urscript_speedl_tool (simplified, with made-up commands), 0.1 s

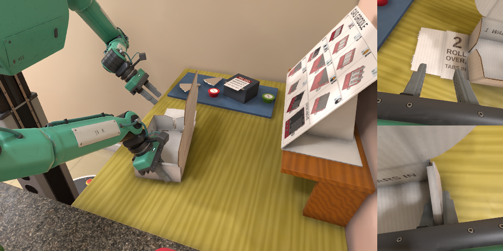R -65 594 515, 51 86 -8, -16 0 -99, 9. L -129 524 857, 71 69 -13, -17 -2 -99, 46. Base. Camera 617, 0 61 79, 100 0 0

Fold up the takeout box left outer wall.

right: speedl(in_tool([0.000, 0.001, 0.000, 0.08, 0.01, 0.06]), a=5)
right: rq_move(240)
left: speedl(in_tool([-0.038, -0.004, 0.022, 0.00, 0.00, 0.00]), a=5)
left: rq_move(149)
set_base([0.000, 0.000, 0.00])
